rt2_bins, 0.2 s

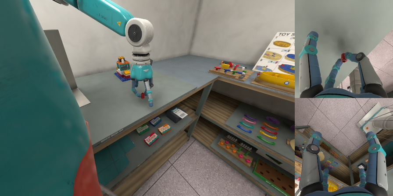R 455 -360 300, 0 0 -100, 1 100 0, 126, tips 0 -73 123, 72 0 123, 0 72 123, -72 0 123. L 333 357 55, 1 1 -100, 97 -24 1, 11, tips 0 12 123, 79 0 120, 0 -13 123, -79 0 120. Base. Head 52 34. Camera 131 69 274, 51 65 -57, 78 -62 0

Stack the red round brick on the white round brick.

0 128 128 128 128 128 128 0 128 128 128 128 128 128 128 128 128 128 128 128 128 128 133 128 128 128 255 128 128 128 128 128 128 128 128 128 128 128 128 128 128 128 128 128
